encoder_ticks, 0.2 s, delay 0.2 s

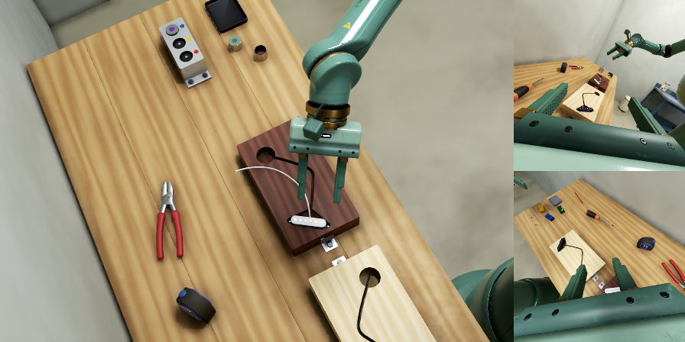R joints 18 59 -38 102 -111 49 -57, 438 -263 1125, 41 57 -72, 86 -51 9, 47. L joints 8 39 -32 72 -61 76 -125, 376 190 1087, 24 -97 -7, -94 -25 24, 110. Torso joints 616. Camera 609 180 2171, -8 -45 -89, -91 40 -12
2248,2719,1614,3212,788,2604,1397,47,2136,2488,1689,2862,1353,2917,620,110,616

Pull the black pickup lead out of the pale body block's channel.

2318,2578,1471,3200,389,2776,1677,9,2135,2489,1689,2864,1354,2916,622,110,616
